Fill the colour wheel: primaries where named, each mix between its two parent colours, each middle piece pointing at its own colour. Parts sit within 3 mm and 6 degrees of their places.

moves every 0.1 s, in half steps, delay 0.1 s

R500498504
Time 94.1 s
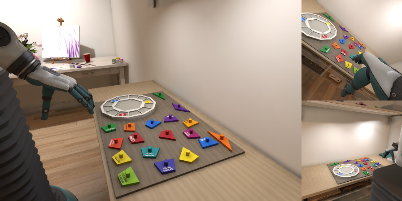C523 R440555360500600500591500541096t515488623i521606624m504606625r487607622l472604602e368530291

hold
Ri501500500r500489501l500498501
Ri502500500m501500500r500458494l502476507
Ri502500500m502500500r502437467l506446496
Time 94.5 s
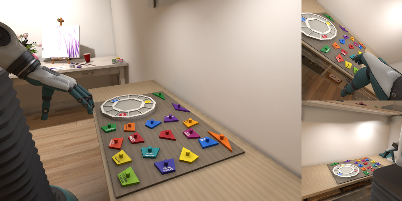C523 R440555360500600500591500541096t515488623i522605624m504606625r487590622l472598605e368529290

Rm502500500r503449447l507439468
Rr502477457l505461455
Rl501489465
Rr500500496l500500486
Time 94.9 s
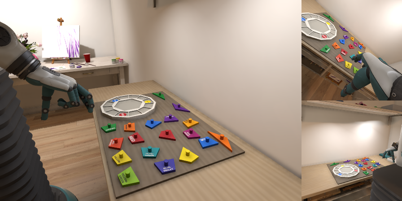C523 R440555360500600500591500541096t515488623i523606624m506606625r490540571l479538566e368529290

Rt500501500i501499500m500499500r500501495l500501494
R502500506t500512501i500485501m500488500l501501496
R503502508500498500500i500485501
R511508513500492500500t500514501i500487500m500488500r500500499
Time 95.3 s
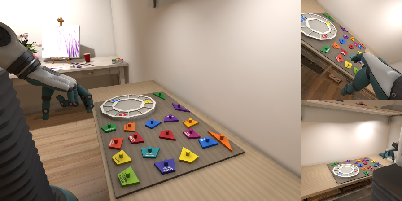C523 R440555360500600500591500541083t515497624i523593626m506597625r490541566l479539560e368531291

R521516518498486500500t500512500i500489500m500488500
R532524525500482500500t500513500i500488500m500488500
R538530529500478500500t500513500i500488500m500488500
R542532531500474500500t500512500i500488500m500488500
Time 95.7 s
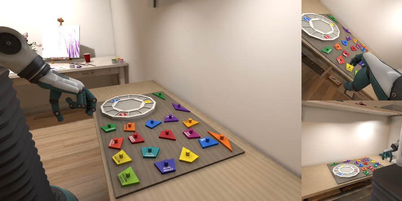C523 R445559364500600500586500551054t515512624i523579625m506583625r490540566l479539560e368542303

R544534531500472500500t500510500i500488500m500488500
R544534531500472500500t500509500i500493500m500488500
R544534531500472498500t500509500i500495500m500495500
R546532534500470498500t500503500i500497500m500495500
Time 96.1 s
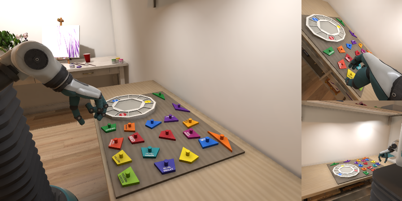C523 R453566369499600500575500566029t515524625i523568625m506569626r490540566l479539560e373549316

R546530532500470498500t500504500m500497500
R546530534500470500500t500504499i500497499m500496499
R546530532500470500500t501516496i499492498m500492497r500500497l500500498
R548530534500470500500t500506499i500497500m500497499r500500499l500500499
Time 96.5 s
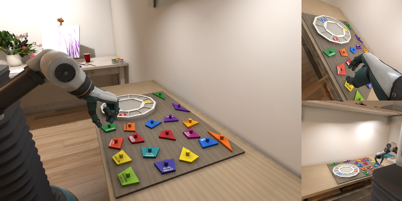C523 R462573375499600500561500579017t515531623i523563625m506564624r490540566l479539559e380551328

R548528532500470498500t500497501i500502501m500502501r500500501l500500501
R546528534500470498500i501505501
R546526534500470498500r500500501l500500501
R548524534500468498500
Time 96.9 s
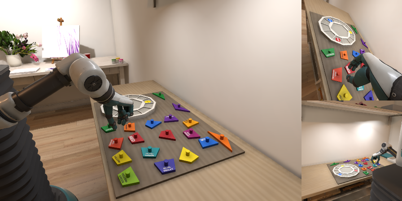C523 R472579381500600500544500590021t515529624i524565625m506566625r490540566l479539560e389549339

R548522534500468500500
R544516531500470500500
R538512527500476498500
R527510520500482498500
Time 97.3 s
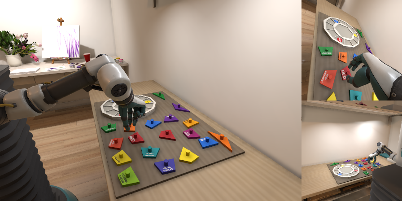C523 R481583387499600500526500597022t515528624i524566625m506566625r490540566l478539560e400543349

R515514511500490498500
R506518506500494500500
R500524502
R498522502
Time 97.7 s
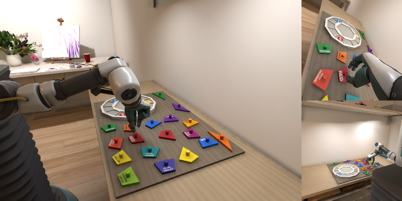C523 R483587388499600500520500598022t515528624i524566625m506566625r490540566l478539560e403540352

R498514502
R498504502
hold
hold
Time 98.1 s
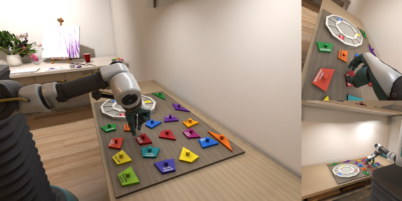C523 R483589388500600500520500598022t515528624i524566625m506566625r490540566l478539560e403541353

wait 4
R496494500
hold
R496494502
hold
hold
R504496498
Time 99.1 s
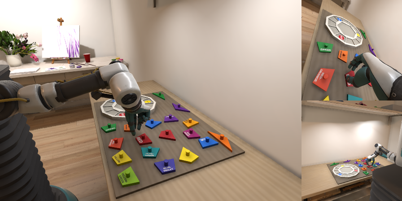C523 R483589388500600500520500598022t515528624i524566625m506566625r490540566l478539560e402541353

R512496495
R525496490
R533496487500500498500
R529496488
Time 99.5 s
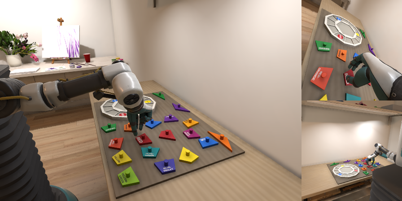C523 R486589387499600500520500598022t515528624i524566625m506566625r490540566l478539560e407537353

R519496491
hold
hold
hold
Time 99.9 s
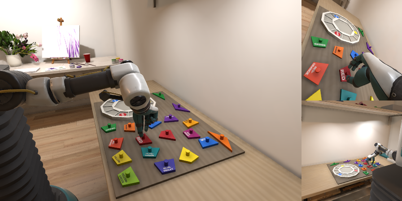C523 R490589386500600500520500598022t515528624i524566625m506566625r490540566l478539560e409534354

hold
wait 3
R498508502
R498520502498500500500
R498526502
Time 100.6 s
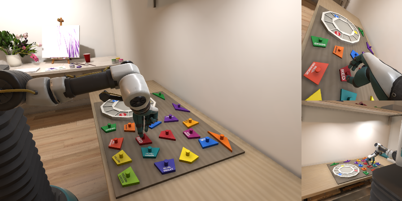C523 R490591386500600500520500598022t515528624i524566625m506566625r490540566l478539560e409534355

R498520502t500505500i500495500m500495500
R498510502
R498502502t500505500i500495500m500495500
Rt500505500i500495500m500495500
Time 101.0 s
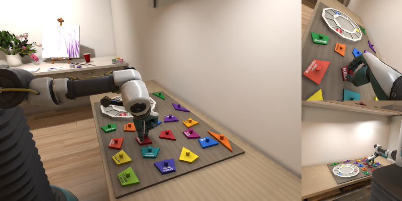C523 R490595386500600499520501598013t515533624i524561625m506561625r490540566l478539560e410534356

Rt500504500i500495500m500495500
Rt500504500i500495500m500495500
Ri500495500m500495500
R498486500t500502499i499499499m500499499
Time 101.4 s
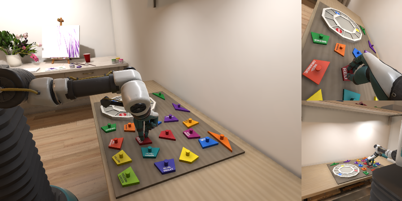C523 R490595386500600499520501598005t515536625i524556626m506556626r490540566l478539560e410534356

R498472500500502500500t500503499r500500499l501500499
R498454500500508500500r500500498l501500498
R496442502500520500500i500499500
R492440503500544500500r500500498
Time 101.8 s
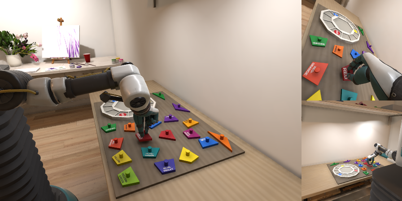C523 R490588386500600499526501597006t515536624i524557625m506557625r490540565l479539558e408536354

R490444505500568500500
R487462507500590500500
R487480507500604500500
R487494507500612500500
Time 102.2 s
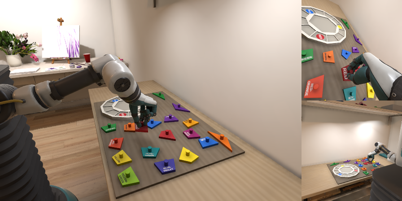C523 R488581386500600499570501571005t515536624i524557626m506557625r490540564l479539558e396546354

R487498507500612500500
R487496507500610498500
R487498507498612500500
R487498507498614500500
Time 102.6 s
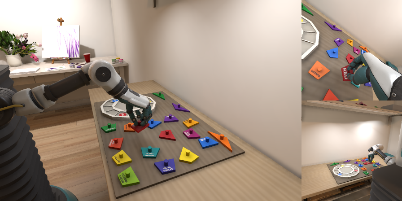C523 R486580387500600501600500507005t515536624i524557626m506557625r490540564l479539558e386551366

R489498507498612500500
R489498507498608500500
R489498507498604500500
R489496507498588502500
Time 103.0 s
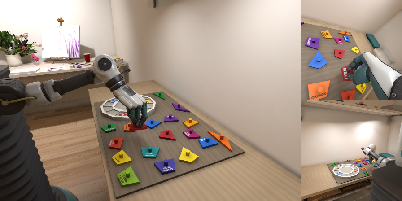C523 R485581388500600501580500441005t515536624i524557626m506557625r490540564l479539558e388546379

R492496505498570500500
R494496504498546500500
R496498502498526500500
R496496502
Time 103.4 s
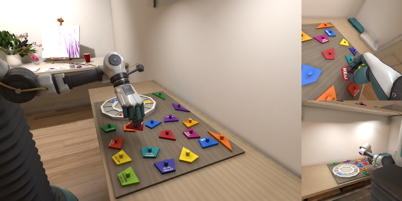C523 R484581389501600499555499416005t515536624i524557626m506557625r490540564l479539558e393540384

hold
hold
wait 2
B499502503
B495510514
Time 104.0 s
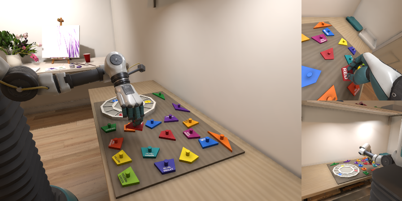C523 R484581389500600499554499416005t515536624i524557626m506557625r490540564l479539558e393540385

R498496502500502500500 B489523531
B484534547
B481539554
B482538552
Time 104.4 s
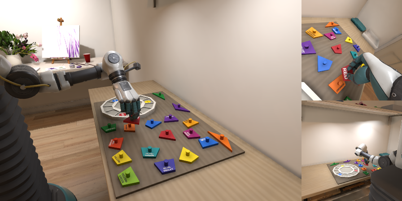C523 R475581411500600500561500421005t515536624i524557626m506557625r490540564l479539558e383540402

B486530541
B492517524
hold
hold
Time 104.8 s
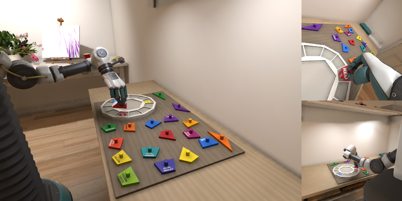C523 R462580435501600499569498428005t515536624i524557626m506557625r490540564l479539558e376539412

hold
hold
hold
hold
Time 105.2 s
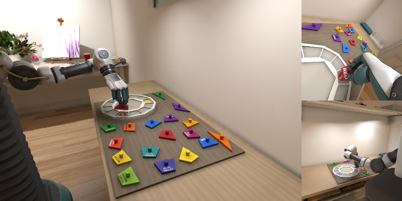C523 R464581433500600499569499427005t515536624i524557626m506557625r490540564l479539558e376540411

hold
hold
hold
R498496499
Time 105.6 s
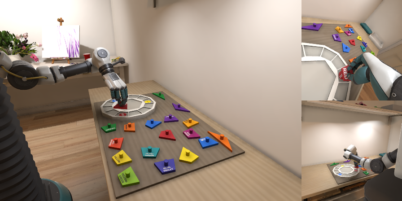C523 R463581433500600499569499427005t515536624i524557626m506557625r490540564l479539558e376540411

hold
R496498501
R498506501496500499500
R498516501492500500500
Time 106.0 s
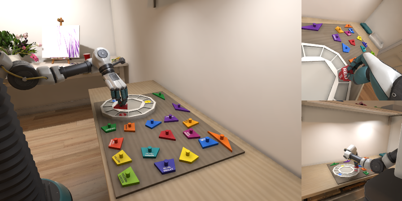C523 R463581433500600499569499427005t515536624i524557626m506557625r490540564l479539558e376540411

R497526503484500500500
R497530503482498499500
R497524503484498500500
R498512501490500499500
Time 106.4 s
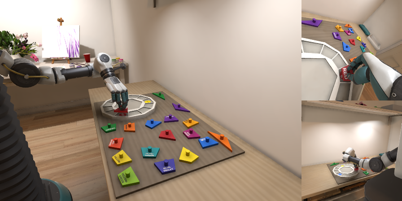C523 R463587433500599488569491428005t515536624i524557626m506557625r490540564l479539558e377537414

hold
hold
hold
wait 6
R498502499
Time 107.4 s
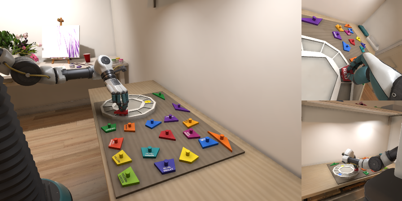C523 R463587433501599487569490428005t515536624i524557626m506557625r490540564l479539558e378537414

R496508499
R496512501500502500500
R498508501
R498502506
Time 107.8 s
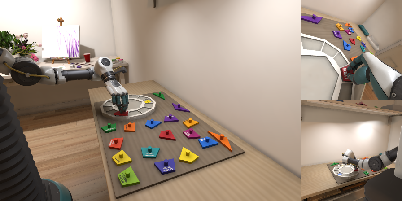C523 R463590433500599486568490428005t515536624i524557626m506557625r490540564l479539558e378536414

R500500508502500499500
R499502504513500497500
R497504497522500496500
R496502493519500497500
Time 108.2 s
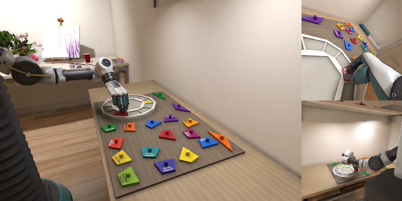C523 R463591434502600493568494427005t515537624i524557626m506557625r490540564l479539558e377538413

hold
hold
R498498501
hold
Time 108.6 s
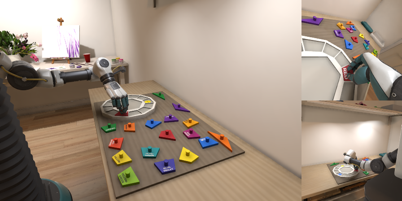C523 R463591434502600498568497427005t515537624i524557626m506557625r490540564l479539558e376540411

hold
R498496501t500501500m500499500
Ri500499500
R498494501t500499500i500501500m500501500
R498492501t500497500i500503500m500503500
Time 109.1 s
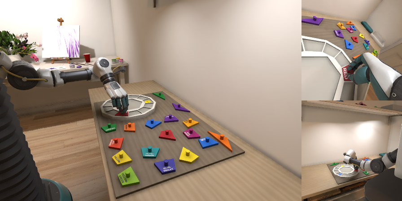C523 R463591434502600498568497427006t515536625i524557626m506558626r490540564l479539558e376540411

R498486499t500494500i500506500m500506500
R498482499t500492500i500508500m500508500r500500501l500500501
R496474499t500494500r500500502
R497468497500498500500m500502500
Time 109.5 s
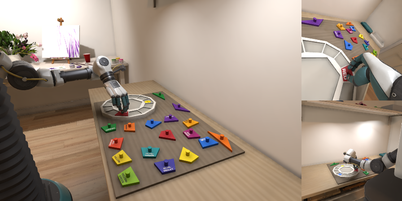C523 R463588434502600498568497427021t515529625i524565626m506566626r490540565l479539558e376540412

R499466489500494500500l500500501
R502472471500488500500
R507482429500474500500
R514490390502458501500
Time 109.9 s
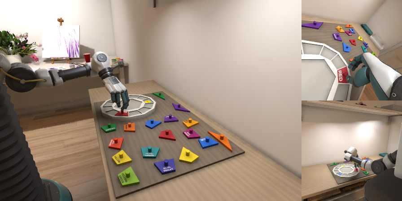C523 R464584429502600498574497433023t515528625i524566626m506565626r490540566l479539559e374543407

R518496355501446502500
R520496346499440502500
R521496344499438502500
R520494346500436500500
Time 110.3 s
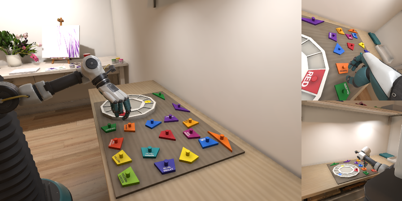C523 R468584401501600499593499464023t515528625i524566626m506565626r490540566l479539559e372553378

R518494347500438500500
R516494355502442501500
R513496371501448502500
R513496385501454502500
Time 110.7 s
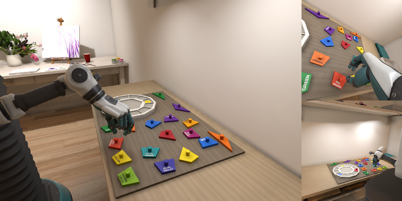C523 R472584373501600499600499502023t515528625i524566626m506565626r490540566l479539559e374545337

R510500420502468501500
R505508452502482501500
R501518482500492500500
R499526496
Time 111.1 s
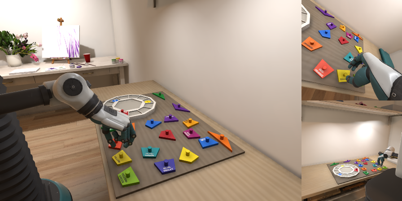C523 R473585362500600500598500518023t515528625i524566626m506565626r490540566l479539559e375534323

R500522500
R499514502
hold
R498500501
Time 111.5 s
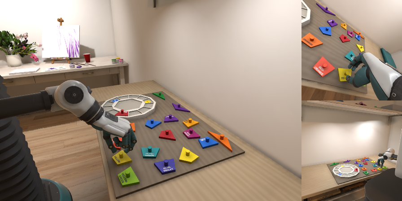C523 R473589362500600500598500518023t515528625i524566626m506565626r490540566l479539559e375537325

hold
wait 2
R498510501
R496520501502500501500
R496526501
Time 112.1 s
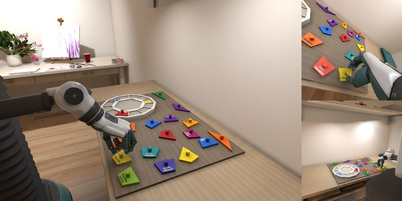C523 R473591361500600500598500518023t515528625i524566626m506565626r490540566l479539559e374538326

R498520501t500506500i500494500m500494500
R498512501
R498506501t500506500i500494500m500494500
Rt500505500i500493500m500494500
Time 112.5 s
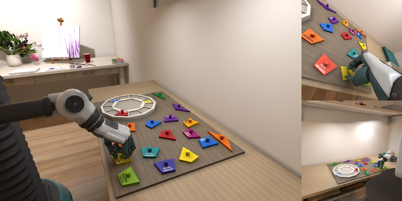C523 R473594361500600500598500518011t515533625i524560626m506560626r490540566l479539559e373539328

Rt500505500i500494500m500494500
Rt500505500i500493500m500494500
R499496502t500502499i499497499m500499499
R498488501t500503499i499497499m500499499r500500499l500500499
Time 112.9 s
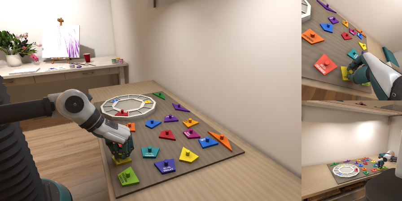C523 R473594361500600500598500518004t515536625i525555627m506555626r490540566l479539559e373539328

R498474501
R498456501r500500498
R500442500l501500499
R499438502
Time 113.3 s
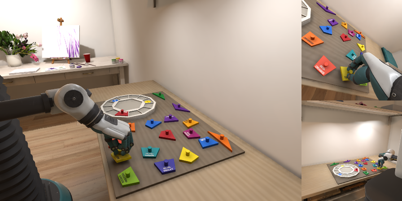C523 R473588361500600500598500518005t515536625i524556626m506555626r490540564l478539558e374536324

R499440502
R498460501
hold
hold
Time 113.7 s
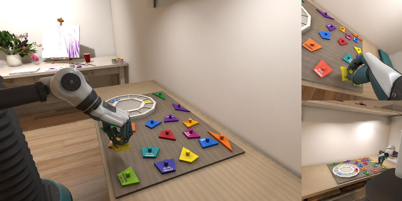C523 R473581362500600500598500518005t515536625i524556626m506555626r490540564l479539558e376531320

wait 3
R499496502
hold
hold
R500496500
hold
hold
B500498503
